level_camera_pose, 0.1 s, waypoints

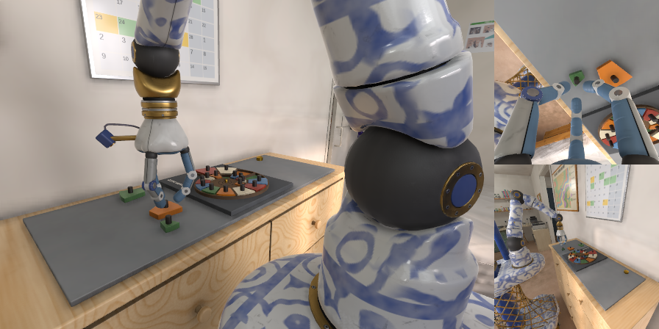R -151 188 444, 0 100 0, 19 0 98, 24, tips 0 -20 146, 18 10 147, -18 10 146. Base. Camera 266, 0 27 96, 100 -2 0
R462547361500600500519500598024t500500500i500500500m500500500 B500500500

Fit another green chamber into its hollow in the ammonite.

R462548361500600500518500598025t500499500
